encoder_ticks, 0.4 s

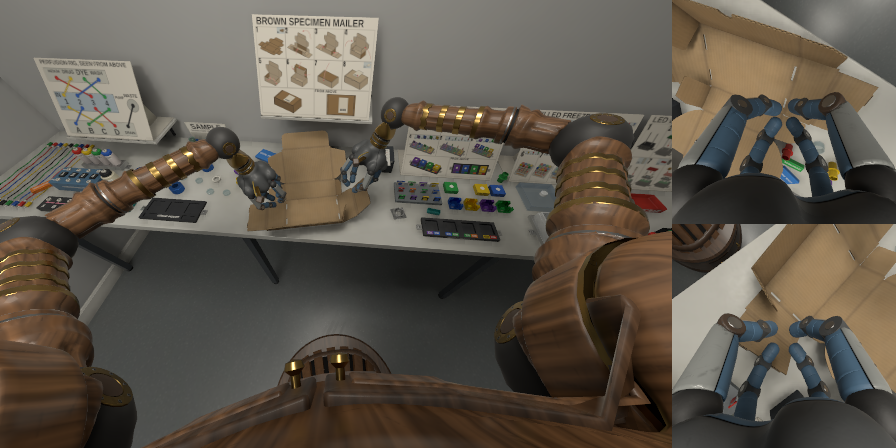R joints 49 89 -101 99 103 -65 46, 695 -161 147, -3 37 -93, 100 -1 -4, 31, tips 0 -26 178, 24 0 177, 0 24 177, -24 0 177. L joints 49 74 -92 105 79 -76 24, 689 138 116, 9 -28 -96, -85 49 -22, 20, tips 0 22 178, 18 0 176, 0 -18 176, -18 0 176. Torso joints 380. Base. Head -8 56. Camera 109 -10 762, 56 -8 -83, -14 -99 0
2602,3057,902,3169,3225,1312,2570,31,0,-26,178,24,0,177,0,24,177,-24,0,177,2606,2890,1005,3244,2945,1184,2325,20,0,22,178,18,0,176,0,-18,176,-18,0,176,380,0,0,2048,1958,2680

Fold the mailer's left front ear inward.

2509,3089,882,3174,3160,1295,2515,27,0,-23,176,19,0,176,0,20,176,-19,0,176,2756,2840,990,3349,2901,1241,2422,15,0,20,178,20,0,177,0,-20,177,-20,0,177,381,0,0,2048,1958,2680
